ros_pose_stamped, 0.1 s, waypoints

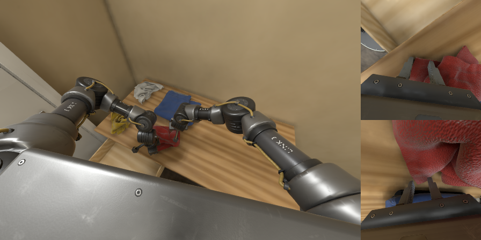R 517 118 821, 35 15 -92, -25 97 6, 35. L 347 227 818, 6 4 -100, 85 52 7, 39. Base. Head 12 56. Camera 120 15 1534, 55 12 -83, 21 -98 0
right_pose: {position: {x: 0.5171, y: 0.1182, z: 0.8208}, orientation: {x: -0.116, y: 0.974, z: 0.055, w: 0.186}}
right_gripper: {position: 0.0345}
left_pose: {position: {x: 0.3466, y: 0.2269, z: 0.8176}, orientation: {x: 0.491, y: 0.870, z: 0.031, w: 0.017}}
left_gripper: {position: 0.0388}
base: {forward: 0.0000, left: 0.0000, turn_left: 0.000}
head: {pan: 0.209, tilt: 0.979}

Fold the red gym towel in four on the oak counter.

right_pose: {position: {x: 0.5179, y: 0.1184, z: 0.8195}, orientation: {x: -0.115, y: 0.974, z: 0.055, w: 0.185}}
left_pose: {position: {x: 0.3469, y: 0.2270, z: 0.8166}, orientation: {x: 0.492, y: 0.870, z: 0.029, w: 0.016}}
left_gripper: {position: 0.0393}
head: {pan: 0.211, tilt: 0.976}
